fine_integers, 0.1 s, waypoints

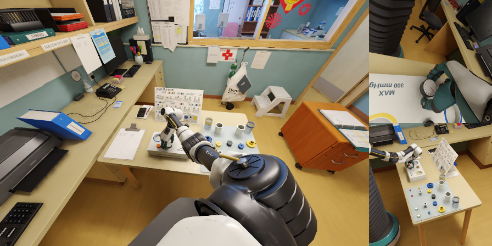R 483 -314 858, 0 0 -100, -17 99 0, 49, tips 15 15 124, 23 79 126, 6 79 125, -10 40 66, -21 39 59. Base. Head -43 45. Camera 52 -60 1561, 52 -48 -71, -68 -73 0
48302,-31351,85752,2657,-31295,-33,4874,1456,1500,12418,2350,7874,12569,639,7874,12521,-986,4011,6609,-2149,3894,5948,0,0,0,-7474,7863

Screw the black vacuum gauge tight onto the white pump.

48351,-31345,85786,2077,-31362,-7,3875,1455,1994,12417,2350,7291,12570,639,7383,12521,-990,4018,6596,-2077,3896,5899,5,-3,0,-7374,7871
